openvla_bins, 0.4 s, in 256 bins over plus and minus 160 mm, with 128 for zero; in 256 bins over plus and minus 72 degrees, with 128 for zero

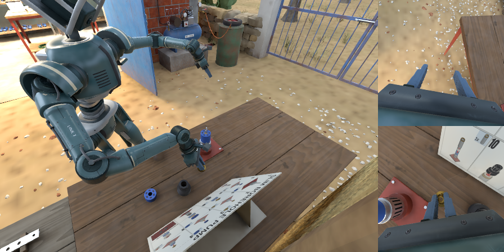R 58 178 774, 44 70 57, -15 68 -72, 15. L 129 -353 1143, 50 55 67, 23 66 -71, 64. Base. Camera 725, -1 -73 -69

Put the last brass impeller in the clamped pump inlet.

125 56 121 128 128 128 19 128 128 128 128 128 128 148 128 128 128
